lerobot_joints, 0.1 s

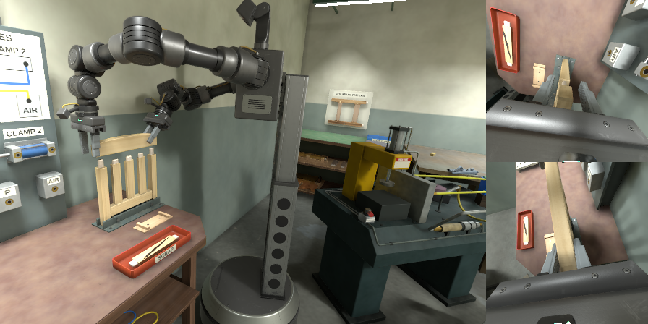R joints 66 -6 -74 88 -60 -37 -88, 484 222 300, 27 62 -74, 92 -40 0, 26. L joints 101 45 -116 76 -74 12 7, 580 443 295, 1 0 -100, 92 -40 1, 47. Torso joints 888. Base. Camera 21 1255 543, 6 -96 -28, -99 -8 7
{"right_j1.pos": 66.0, "right_j2.pos": -6.4, "right_j3.pos": -73.8, "right_j4.pos": 87.7, "right_j5.pos": -60.0, "right_j6.pos": -36.6, "right_j7.pos": -87.5, "right_grip.pos": 23, "left_j1.pos": 101.2, "left_j2.pos": 44.8, "left_j3.pos": -116.1, "left_j4.pos": 75.8, "left_j5.pos": -73.8, "left_j6.pos": 11.9, "left_j7.pos": 7.3, "left_grip.pos": 43, "t1.pos": 887.6, "forward.pos": 0.0, "left.pos": 0.0, "turn_left.pos": 0.0}

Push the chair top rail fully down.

{"right_j1.pos": 65.4, "right_j2.pos": -6.2, "right_j3.pos": -74.2, "right_j4.pos": 87.6, "right_j5.pos": -58.7, "right_j6.pos": -36.9, "right_j7.pos": -88.7, "right_grip.pos": 0, "left_j1.pos": 101.5, "left_j2.pos": 44.7, "left_j3.pos": -116.4, "left_j4.pos": 82.0, "left_j5.pos": -72.5, "left_j6.pos": 10.5, "left_j7.pos": 13.4, "left_grip.pos": 43, "t1.pos": 888.3, "forward.pos": 0.0, "left.pos": 0.0, "turn_left.pos": 0.0}
